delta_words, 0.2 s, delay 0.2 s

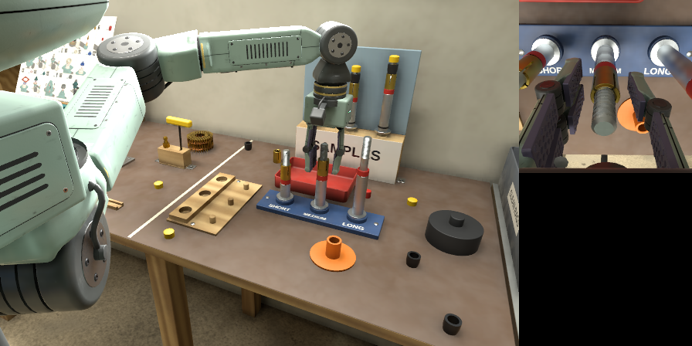R 134 347 702, -1 100 -1, 90 0 -43, 42. Base. Camera 1236, 0 47 88, 100 1 0

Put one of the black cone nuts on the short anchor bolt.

R left 11 up 10 near 28 ccw 1
